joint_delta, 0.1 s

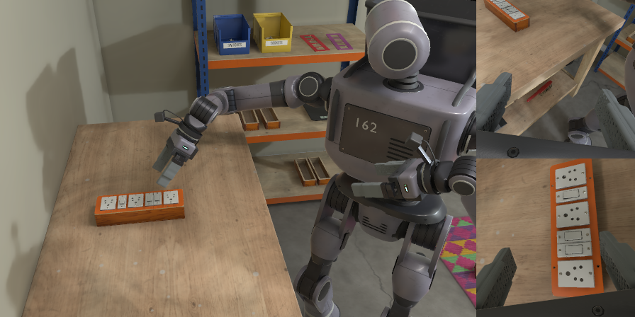R joints 33 69 -18 113 -133 86 67, 492 -465 137, 59 -28 -76, -60 -78 -19, 94. L joints 50 26 -21 121 -79 87 -18, 346 52 257, -8 -88 -46, -100 9 -1, 94. Torso joints 378. Camera 1173 303 852, -67 -50 -55, -60 80 0

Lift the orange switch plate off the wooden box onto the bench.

R588426431419471580464500 L498500500500500500499500 T501
